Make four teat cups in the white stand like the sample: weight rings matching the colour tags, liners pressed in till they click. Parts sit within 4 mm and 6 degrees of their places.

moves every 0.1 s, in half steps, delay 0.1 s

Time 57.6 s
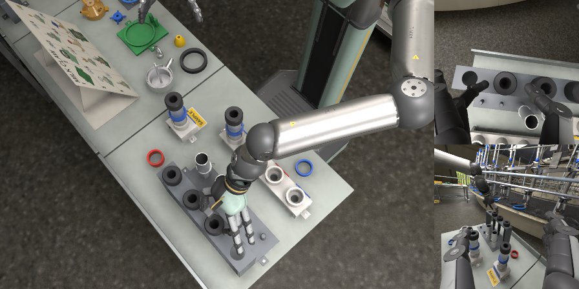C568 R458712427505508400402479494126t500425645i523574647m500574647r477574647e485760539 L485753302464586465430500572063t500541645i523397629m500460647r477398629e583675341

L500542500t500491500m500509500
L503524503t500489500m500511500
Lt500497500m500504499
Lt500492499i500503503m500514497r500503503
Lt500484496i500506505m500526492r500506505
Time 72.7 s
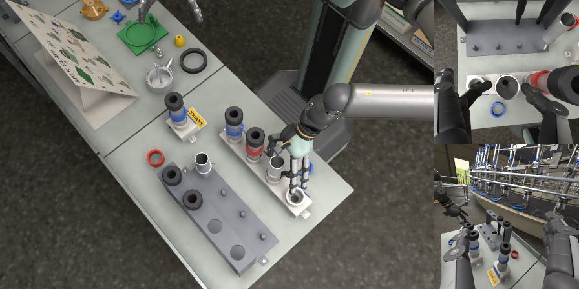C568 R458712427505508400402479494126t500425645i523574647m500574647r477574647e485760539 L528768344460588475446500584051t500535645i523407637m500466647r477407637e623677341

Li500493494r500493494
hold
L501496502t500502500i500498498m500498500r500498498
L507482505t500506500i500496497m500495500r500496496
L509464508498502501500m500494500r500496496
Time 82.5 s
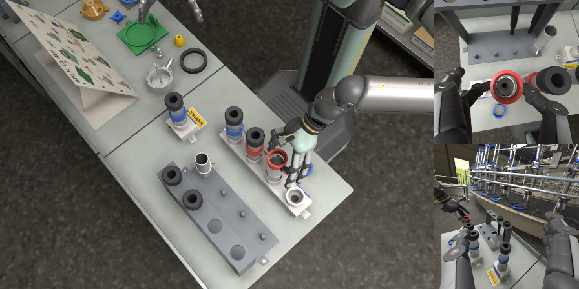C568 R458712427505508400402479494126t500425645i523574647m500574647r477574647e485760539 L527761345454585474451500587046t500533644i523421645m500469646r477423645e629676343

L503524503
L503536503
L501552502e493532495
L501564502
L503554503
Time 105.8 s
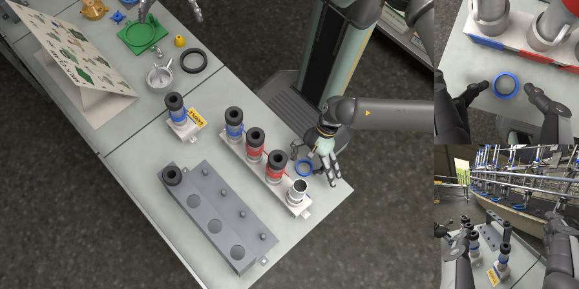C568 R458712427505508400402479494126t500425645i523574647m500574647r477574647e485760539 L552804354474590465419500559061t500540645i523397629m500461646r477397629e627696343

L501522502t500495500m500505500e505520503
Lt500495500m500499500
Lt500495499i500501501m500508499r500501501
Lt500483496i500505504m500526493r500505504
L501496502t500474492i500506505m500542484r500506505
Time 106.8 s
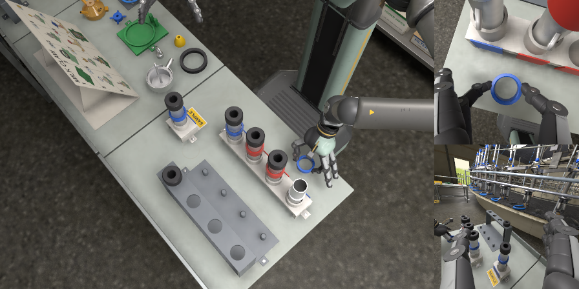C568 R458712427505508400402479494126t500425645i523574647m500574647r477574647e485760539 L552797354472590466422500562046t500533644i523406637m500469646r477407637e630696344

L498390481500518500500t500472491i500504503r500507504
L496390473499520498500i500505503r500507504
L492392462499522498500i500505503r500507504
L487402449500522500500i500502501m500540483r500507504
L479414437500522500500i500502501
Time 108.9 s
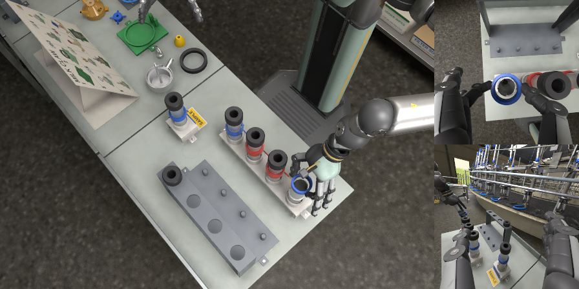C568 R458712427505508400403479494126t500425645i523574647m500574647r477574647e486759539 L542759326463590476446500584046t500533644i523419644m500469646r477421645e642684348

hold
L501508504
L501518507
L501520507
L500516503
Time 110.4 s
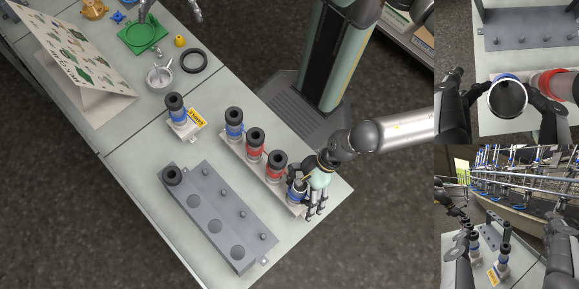C568 R458712427505508400403479494126t500425645i523574647m500574647r477574647e486759539 L541780327462590476447500585049t500534644i523419644m500467646r477421645e639688347

hold
Lt500503500m500499500
L501498502t500507500i500493496m500494500r500492496
Lt500508500i500489493m500493500r500486492
Lt500505500i500488493m500495500r500486492
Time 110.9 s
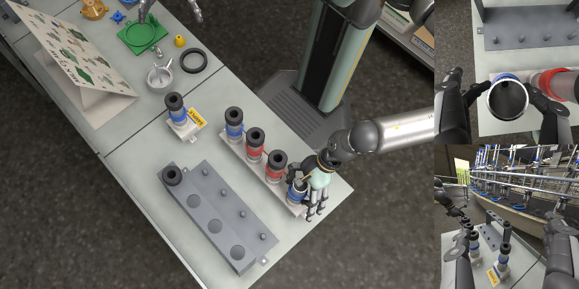C568 R458712427505508400402479494126t500425645i523574647m500574647r477574647e486759539 L541780327462590477447500585055t500537644i523418644m500465646r477419644e639689347

Lt500502500i500489492m500499500r500489493
L501488502i500490492r500492494
L501472502i500491493
L500450503r500495495
L500428503r500495496
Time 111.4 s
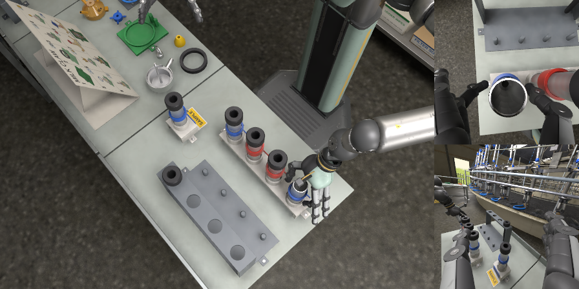C568 R458712427505508400403479494126t500425645i523574647m500574647r477574647e486759539 L542778327462590476447500585063t500541644i523401632m500460646r477403634e640688347

L490422490i500499499
Re497500500 L475428469e476476489
L450442458498500501500r500496496e448476478
L425456456r500497497e425476471
L407468468497500503500
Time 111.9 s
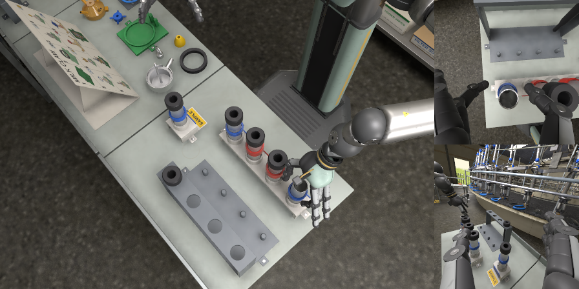C568 R458712427504508400403479494126t500425645i523574647m500574647r477574647e485760539 L536759321462589476447500585063t500541644i523398629m500461646r477400631e636683345

L395476482r500496497
L395484501497500503500
L395486514497500505500r500498498
L396488521
L397492525498500504500e398490498
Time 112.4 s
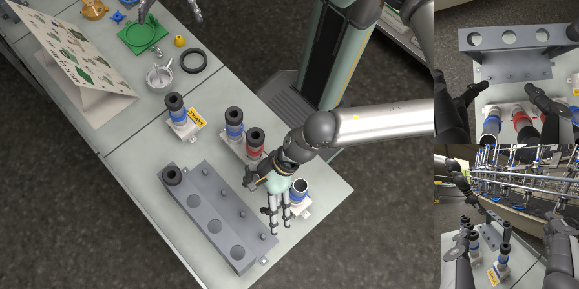C568 R458712427505508400403479494126t500425645i523574647m500574647r477574647e485760539 L508754317459588475447500585063t500541644i523398629m500461646r477397629e611679339

L397494532497500505500e400492504
L398494537e398492511
L401494540497500503500e397498517
L401494543498500504500e397500522
L406496543498498504500
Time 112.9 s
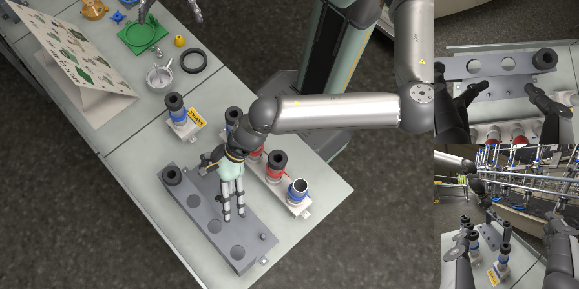C568 R458712427505508400402479494126t500425645i523574647m500574647r477574647e485760539 L480752325457586473447500585063t500541644i523398629m500461646r477397629e584677341

L412496544
L427496537497500503500
L449496526
L476496515
hold
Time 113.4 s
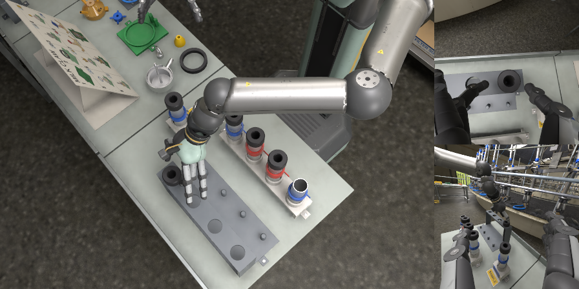C568 R457713427505508400402479494126t500425645i523574647m500574647r477574647e485760539 L458752335456585471446501584063t500542644i523398629m500461646r477397629e563677348

hold
L504500499
hold
L499512498
L495530494
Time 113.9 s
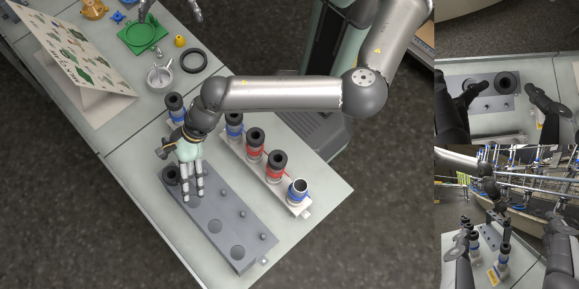C568 R458712427505508400402479494126t500425645i523574647m500574647r477574647e485760539 L457752336455585471446501584063t500541644i523398629m500461646r477397629e561677349

L496542493t500496500m500504500
L500544497t500493500m500507500
L503534500t500490500m500510500
Lt500499500m500501500
Lt500494499i500502502m500510498r500503502
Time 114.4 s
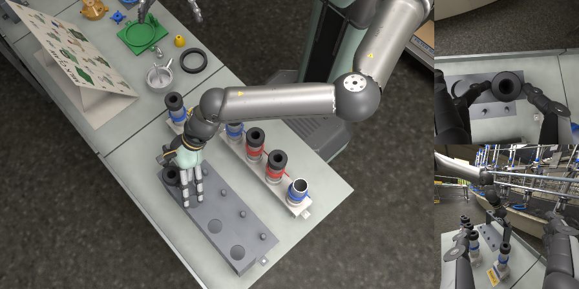C568 R457712427505508400402479494126t500425645i523574647m500574647r477574647e485760539 L455762335456585471446501584052t500536645i523398629m500466647r477397629e560682349

Lt500487498i500506505m500521495r500506505
Lt500478494m500533489r500506505
Lt500478494i500506505r500506505
Lt500476493i500506505m500531489r500506505
L504498499i500506505r500507505
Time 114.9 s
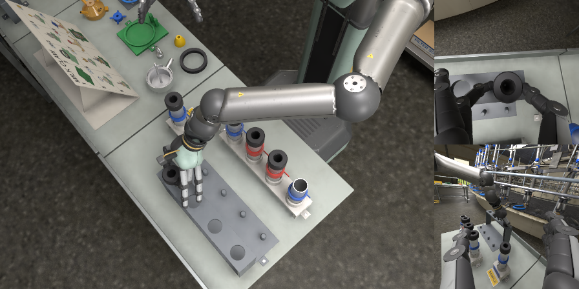C568 R458712427505508400402479494126t500425645i523574647m500574647r477574647e485760539 L455762335455585471446501584042t500533644i523403634m500472646r477403634e560682349

Lt500479494i500507505r500507504
Lm500528490r500507504
L503496500t500484496m500525491r500507504
Lt500487497i500502501m500520493r500507504
L503494500t500491498i500503501m500514496r500507504
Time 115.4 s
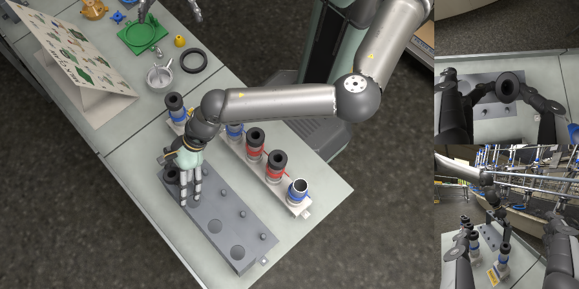C568 R458712427505508400402479494126t500425645i523574647m500574647r477574647e485760539 L456762334455585471446501584035t500528644i523411640m500475646r477413640e560682349

L501480502t500494499i500503502m500510497r500507503
L501458502t500496499i500504502m500507498
L501426502t500497500i500505502m500505499
L503400500i500502501m500505499
L504388502t500495499i500503501m500508498
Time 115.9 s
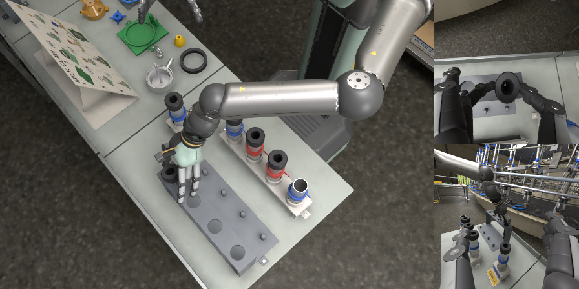C568 R457712427505508400402479494126t500425645i523574647m500574647r477574647e485760539 L455754334455585471446500584037t500529644i523417643m500474646r477422645e561678349

L504386502t500493498i500504502m500509497
L503388500t500490498i500504502m500512497
L501396502i500503501m500513497
L506422501500500500500t500489497m500515496
L516444500
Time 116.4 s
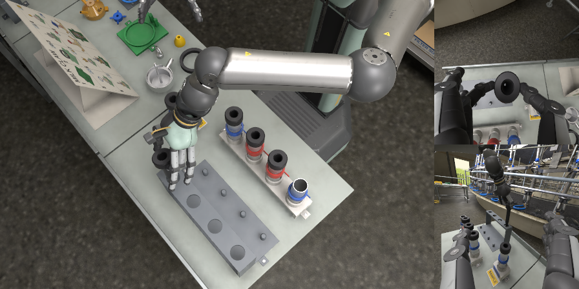C568 R458712427505508400402479494126t500425645i523574647m500574647r477574647e485760539 L456724334455585471446500584038t500530645i523421645m500473646r477423645e562663351

L546464496t500490498
L577472493t500491498m500513497
L599478491t500492498e590482471
L612484491m500512497e601478474
L615486492t500493499m500511498e606488478
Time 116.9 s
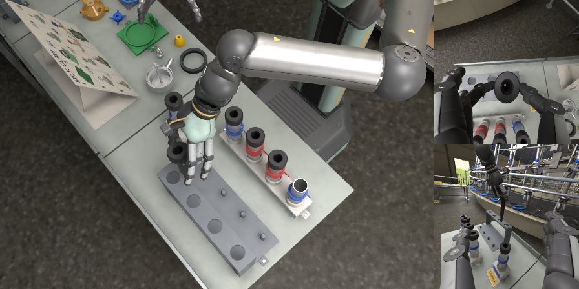C568 R457712427505508400402479494126t500425645i523574647m500574647r477574647e485760539 L470714333455584471446500584038t500529644i523422645m500473646r477423645e575658347

L613490493m500510498e607490485
L613494493t500494499e606496491
L615496492m500509498e609508494
L615498492t500495499i500498499m500508498r500498499e608510502
L613500493t500496499i500496498m500507498r500496498e607516508
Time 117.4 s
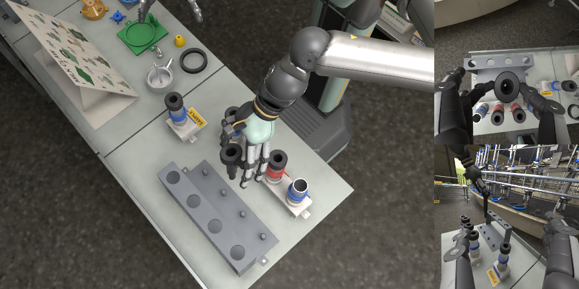C568 R458712427505508400402479494126t500425645i523574647m500574647r477574647e485760539 L501712331455584471446500584039t500529645i523422645m500473647r477423645e606656344

L613502493i500494498r500494498e607524513
L613506493i500494497m500507498r500494497e605532518
L609508494t500494499m500509498
L599510494t500493498i500501500m500512497r500501500
L574510496t500491498i500504502m500514497r500503502
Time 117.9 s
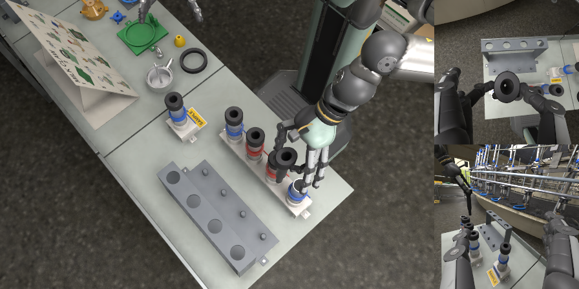C568 R458712427505508400403479494126t500425645i523574647m500574647r477574647e485760539 L531714329455584471446500584040t500530645i523416642m500472647r477416642e635665348

L546506499i500505503r500505503
L520502502i500505502m500513497
Lt500492498m500512497r500503502
L500496503t500493498i500502501m500511497r500502501
Lm500509498
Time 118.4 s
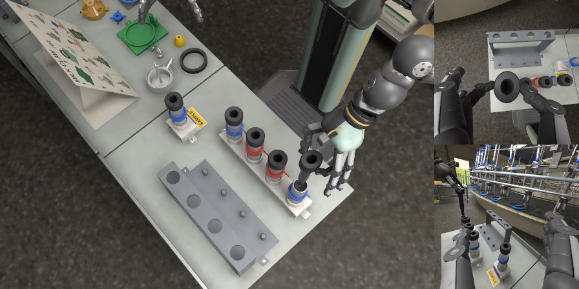C568 R458712427505508400402479494126t500425645i523574647m500574647r477574647e485760539 L542716328455585471446500584039t500530645i523422645m500473647r477420645e645672351

L501500502t500494499i500499500m500508498r500500499
L503514500t500495499i500498499r500498499
L506534498r500497498
L504562499t500494499i500498499m500509498
L501588502i500499500m500510498r500499500
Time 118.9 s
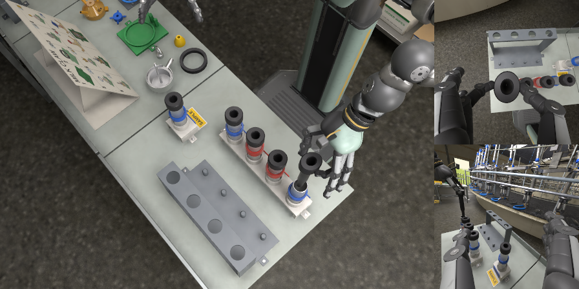C568 R458712427505508400403479494126t500425645i523574647m500574647r477574647e485760539 L543719327455585471446500584039t500530645i523420644m500473647r477420644e646674351

L501602504i500501500r500501501
L501606504t500490498i500499500m500515496r500499500
L501596504t500481494i500498499m500527490r500498499
L504586505t500473490i500498499m500538482r500499499
L502572506i500501500m500539482r500501500
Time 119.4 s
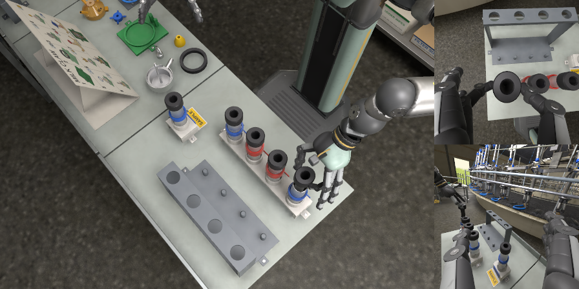C568 R458712427505508400403479494126t500425645i523574647m500574647r477574647e485760539 L542746327455585471446500584040t500530645i523418644m500472647r477419644e648682352

L501562504i500503501r500503501
L503548503t500473490m500540482
L507540502i500502501m500541481r500502501
L507534502t500471489i500502501m500542480r500502501
L511542501t500469488m500544478
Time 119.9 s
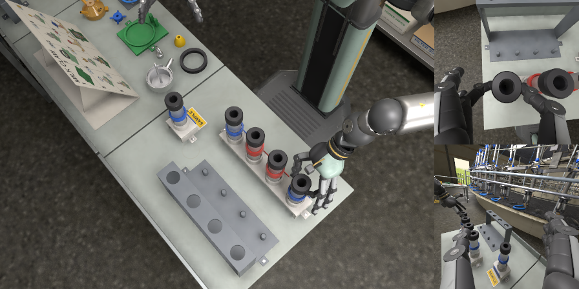C568 R458712427505508400403479494126t500425645i523574647m500574647r477574647e485760539 L542761327454584471446500584041t500530645i523421644m500471647r477421644e648685352

Lt500466486m500548475
L509538498t500463484m500553470
Lt500462483m500555469
Lm500555468
L509534498
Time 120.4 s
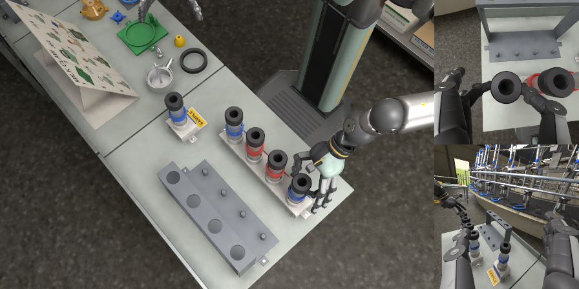C568 R458712428505508400402479494126t500425645i523574647m500574647r477574647e485760539 L542761328453583470447500585042t500530644i523422645m500470646r477422645e649685352

L506516498t500461483
L502498499t500463484m500554470
L500486500t500465486m500551474
L500476503t500467487m500549476
L501476504t500468488m500548477
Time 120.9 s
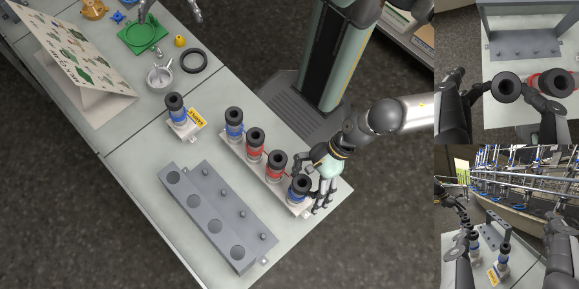C568 R457713427505508400402479494126t500425645i523574647m500574647r477574647e485760539 L543761327455585471446500584044t500531644i523422645m500469646r477422645e648685352

Lt500469489m500547478
Lt500470489
L500494503m500546479
hold
Lt500470490m500545480
